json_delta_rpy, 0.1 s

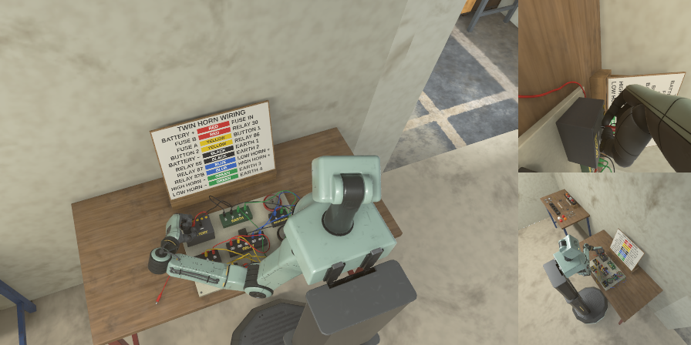R 472 262 87, 16 -78 -60, 99 14 8, 0, tips 16 45 127, 25 65 131, 8 54 75, -14 52 68. Base. Camera -294 327 1574, 51 -22 -83, -35 -94 3

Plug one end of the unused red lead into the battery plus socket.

{"arm": {"position": {"x": 0.0, "y": -0.1, "z": 1.5}}}
